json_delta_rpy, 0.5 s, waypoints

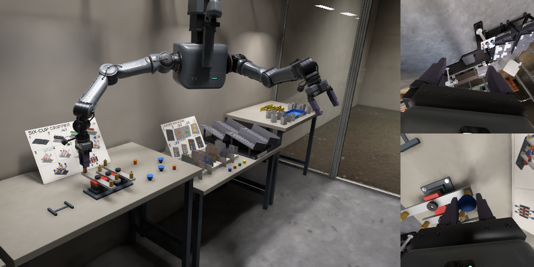R 283 -734 980, 0 0 -100, -93 -37 0, 41. L 807 308 1358, 43 37 -83, -9 93 36, 94. Base. Camera 1877 -743 1658, -88 36 -31, 36 93 5

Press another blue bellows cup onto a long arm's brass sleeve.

{"right": {"position": {"x": 0.3, "y": 6.3, "z": 18.0}, "rotation": {"roll": -0.5, "pitch": 0.2, "yaw": 0.2}, "grip": 0.57}, "left": {"position": {"x": -0.1, "y": -0.7, "z": -1.1}}, "base": {"forward": -0.1, "left": -0.1, "turn_left": 0.0}}
